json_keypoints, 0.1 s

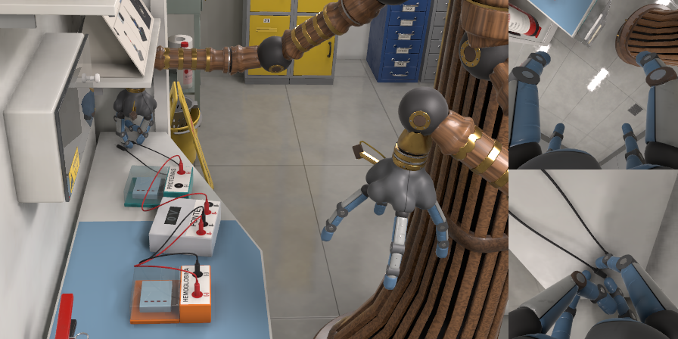R 744 -565 21, 6 0 -100, 58 -82 4, 0, tips 0 34 121, 20 0 179, 0 45 178, -20 0 179. L 372 454 318, 9 -5 -99, -31 -95 2, 195, tips 0 110 179, 110 0 179, 0 -110 179, -110 0 179. Base. Camera 911 1438 1127, -23 -82 -52, -97 25 3
{"right": {"points": [736.0, -564.4, 140.7, 738.0, -556.8, 20.5, 749.6, -573.1, 21.4], "thumb": [0.0, 34.3, 120.6], "index": [19.7, -0.1, 179.0], "middle": [0.4, 45.1, 178.1], "ring": [-19.8, 0.0, 178.9]}, "left": {"points": [361.9, 460.8, 436.9, 338.6, 352.1, 320.1, 405.7, 556.7, 315.0], "thumb": [0.0, 109.8, 178.8], "index": [109.9, 0.0, 178.8], "middle": [0.0, -109.8, 178.8], "ring": [-109.8, 0.0, 178.8]}, "base": [0.0, 0.0, 0.000]}

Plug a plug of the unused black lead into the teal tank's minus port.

{"right": {"points": [735.8, -564.6, 140.5, 737.6, -556.8, 20.3, 749.2, -573.1, 21.1], "thumb": [0.0, 34.2, 120.7], "index": [19.6, 0.0, 179.0], "middle": [-0.6, 45.1, 180.1], "ring": [-19.8, -0.2, 178.9]}, "left": {"points": [361.8, 461.0, 437.0, 338.5, 352.1, 320.4, 405.6, 556.7, 314.9]}, "base": [0.0, -0.1, -0.001]}
